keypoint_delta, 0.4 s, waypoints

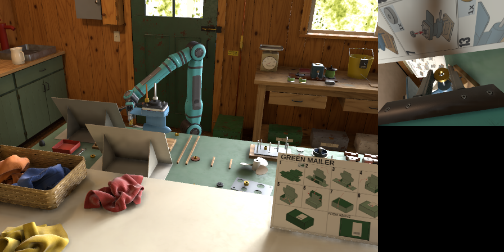R -353 847 1923, 10 36 -93, 5 93 37, 36. Base. Camera 967, 1 41 91, 100 -2 0

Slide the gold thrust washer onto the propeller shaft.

R481514473517498503520480493 B500499500
